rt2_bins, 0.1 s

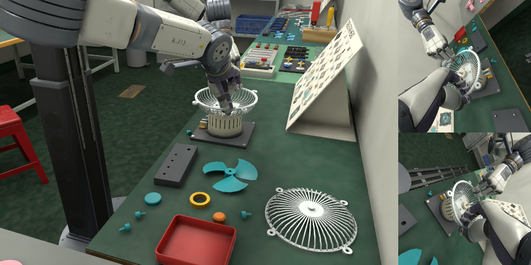R 454 -81 116, 31 10 -95, -29 96 0, 3, tips 15 39 124, 24 57 125, 7 56 125, -10 43 56, -22 42 51. L 406 77 116, 18 6 -98, -29 96 0, 3, tips 15 -36 124, 24 -54 126, 7 -54 125, -10 -43 56, -22 -42 50. Base. Camera 628 -820 459, -28 83 -48, 95 32 0

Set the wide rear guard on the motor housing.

0 128 128 128 128 128 128 225 128 124 128 128 131 128 128 132 128 128 128 129 128 128 129 128 128 128 128 128 128 224 128 132 128 128 123 128 128 124 128 128 128 129 128 128 129 128 128 128
